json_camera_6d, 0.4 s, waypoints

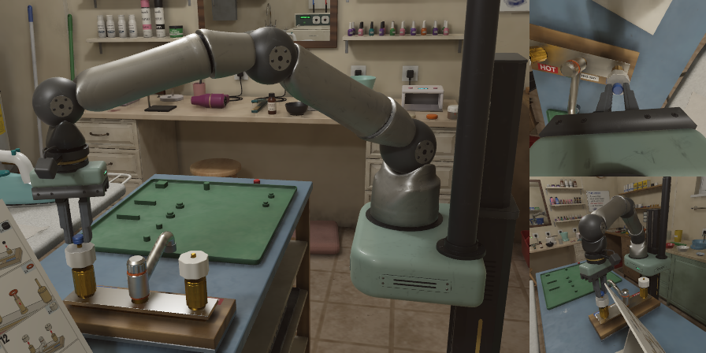R -311 97 932, 3 95 32, -100 5 -7, 19. Base. Camera 538, -3 -95 -32
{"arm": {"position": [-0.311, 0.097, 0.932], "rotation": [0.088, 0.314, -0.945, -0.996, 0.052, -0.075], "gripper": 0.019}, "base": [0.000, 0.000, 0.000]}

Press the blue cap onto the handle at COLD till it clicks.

{"arm": {"position": [-0.312, 0.109, 0.936], "rotation": [0.088, 0.314, -0.945, -0.996, 0.052, -0.075], "gripper": 0.011}, "base": [0.000, 0.000, 0.000]}
